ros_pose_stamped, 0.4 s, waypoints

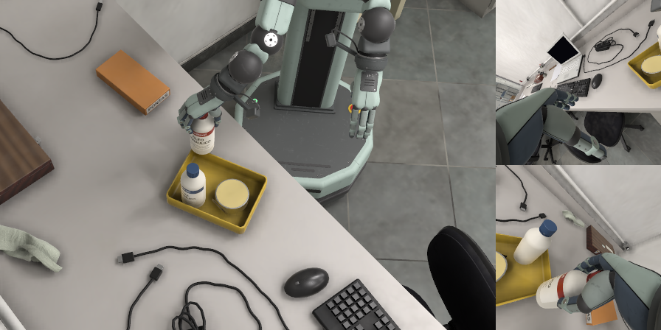R 550 -324 1050, 0 0 -100, 32 -95 0, 47, tips 13 7 105, 18 65 105, 4 68 105, -11 64 102. L 561 3 1164, 0 0 -100, -100 0 0, 81, tips 13 10 103, 18 -89 104, 3 -89 105, -11 -90 102. Camera 1384 -241 2389, -48 2 -87, -6 100 5
right_pose: {position: {x: 0.5499, y: -0.3240, z: 1.0497}, orientation: {x: 0.987, y: 0.162, z: 0.001, w: 0.001}}
right_gripper: {position: 0.0473}
right_thumb: {thumb_x: 0.0128, thumb_y: 0.0069, thumb_z: 0.1047}
right_index: {index_x: 0.0182, index_y: 0.0653, index_z: 0.1053}
right_middle: {middle_x: 0.0036, middle_y: 0.0683, middle_z: 0.1054}
right_ring: {ring_x: -0.0107, ring_y: 0.0641, ring_z: 0.1021}
left_pose: {position: {x: 0.5609, y: 0.0025, z: 1.1638}, orientation: {x: -0.707, y: 0.707, z: 0.001, w: 0.000}}
left_gripper: {position: 0.0806}
left_thumb: {thumb_x: 0.0126, thumb_y: 0.0103, thumb_z: 0.1033}
left_index: {index_x: 0.0178, index_y: -0.0890, index_z: 0.1043}
left_middle: {middle_x: 0.0034, middle_y: -0.0895, middle_z: 0.1053}
left_ring: {ring_x: -0.0106, ring_y: -0.0901, ring_z: 0.1021}

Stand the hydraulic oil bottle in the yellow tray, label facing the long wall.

right_pose: {position: {x: 0.5961, y: -0.3151, z: 1.0532}, orientation: {x: 0.997, y: -0.079, z: 0.002, w: 0.002}}
right_gripper: {position: 0.0328}
right_thumb: {thumb_x: 0.0140, thumb_y: 0.0332, thumb_z: 0.1005}
right_index: {index_x: 0.0175, index_y: 0.0504, index_z: 0.1025}
right_middle: {middle_x: 0.0031, middle_y: 0.0592, middle_z: 0.1038}
right_ring: {ring_x: -0.0105, ring_y: 0.0612, ring_z: 0.1015}
left_pose: {position: {x: 0.5607, y: 0.0028, z: 1.1640}, orientation: {x: -0.707, y: 0.707, z: 0.001, w: 0.000}}
